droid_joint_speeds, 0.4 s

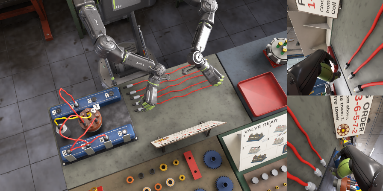R joints 89 2 -117 62 48 -87 59, 619 -123 57, -2 -71 -70, 100 -4 1, 15, tips 15 26 124, 15 67 125, 7 44 74, -10 40 66, -22 39 59. L joints 75 36 -90 77 23 -79 37, 636 335 57, 1 70 -71, -100 2 1, 14, tips 15 -27 125, 16 -66 125, 6 -44 75, -10 -40 66, -21 -39 60. Torso joints 440. Base. Camera 1121 -323 1458, -36 15 -92, 38 92 0

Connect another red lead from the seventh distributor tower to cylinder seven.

[-0.18, -0.10, -0.02, -0.22, -0.07, 0.06, 0.04, 0.85, 0.000, 0.000, 0.000, 0.000, 0.000, 0.000, 0.000, 0.000, 0.000, 0.000, 0.000, 0.000, 0.000, 0.000, 0.000, -0.13, -0.06, -0.02, -0.11, -0.10, 0.11, 0.08, 0.86, 0.000, 0.000, 0.000, 0.000, 0.000, 0.000, 0.000, 0.000, 0.000, 0.000, 0.000, 0.000, 0.000, 0.000, 0.000, 0.000, 0.000, 0.000, 0.000]
